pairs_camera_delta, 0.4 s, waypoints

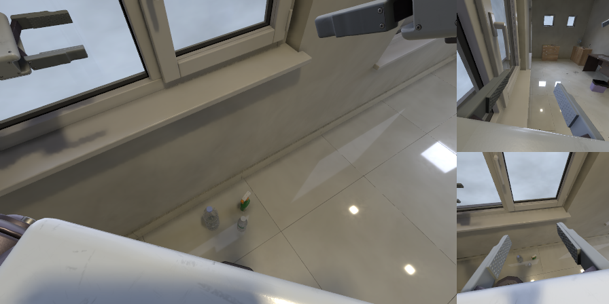R 153 -170 253, -29 -37 88, 85 -53 6, 90. L -302 -229 426, 85 -38 37, 49 83 -26, 88. Camera 1553, 0 -54 -84

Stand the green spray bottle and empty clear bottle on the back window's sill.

R: position x=+5 y=-1 z=+32 rotation rx=-3.0 ry=+1.5 rz=+0.8 grip=-22 | L: position x=+47 y=+14 z=+58 rotation rx=-6.9 ry=-5.3 rz=-0.8 grip=-20
